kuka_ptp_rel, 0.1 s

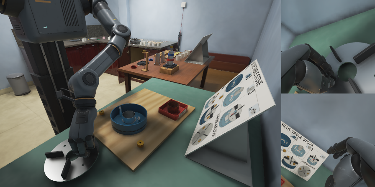R joints 111 35 -66 66 -103 90 -126, 599 69 557, 0 0 -100, 100 0 0, 96, tips 17 -13 122, 29 106 123, 6 107 125, -18 107 121. L joints 59 4 -89 70 30 -43 50, 495 -233 53, 1 1 -100, -64 76 0, 0, tips 16 -40 123, 24 -56 124, 6 -56 124, -13 -41 57. Torso joints 779. Camera 823 -386 424, -50 73 -47, 83 56 -1

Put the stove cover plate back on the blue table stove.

R: PTP_REL {A1 -0.07, A2 0.03, A3 -0.02, A4 0.06, A5 -0.02, A6 -0.05, A7 0.03}
L: PTP_REL {A1 1.21, A2 1.27, A3 0.99, A4 2.75, A5 1.09, A6 -1.89, A7 -0.07}
L: SET_ring({ring_x -0.1, ring_y -1.0, ring_z -0.8})
